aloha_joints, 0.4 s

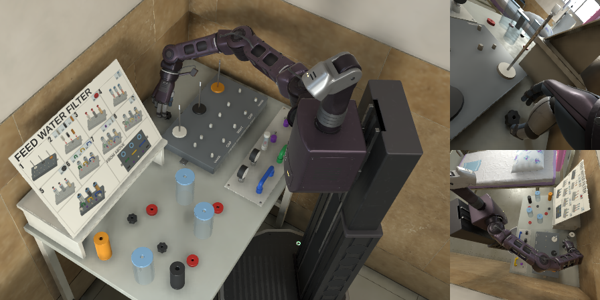R joints 71 63 -104 54 145 -60 -101, 468 -409 41, 0 0 -100, 38 92 0, 46, tips 13 10 104, 20 69 105, 5 68 105, -8 34 56, -18 33 50. Torso joints 677. Base. Camera 397 827 1475, -7 -59 -80, -100 3 7
[1.248, 1.106, -1.822, 0.934, 2.535, -1.054, -1.770, 0.56, 0.013, 0.010, 0.104, 0.020, 0.069, 0.105, 0.005, 0.068, 0.105, -0.008, 0.034, 0.056, -0.018, 0.033, 0.050, 0.677, 0.000, 0.000, 0.000]

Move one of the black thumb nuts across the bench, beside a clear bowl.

[1.214, 1.088, -1.794, 0.900, 2.533, -1.062, -1.780, 0.57, 0.013, 0.010, 0.105, 0.020, 0.069, 0.105, 0.005, 0.068, 0.105, -0.008, 0.034, 0.056, -0.018, 0.033, 0.050, 0.677, 0.000, 0.000, 0.000]
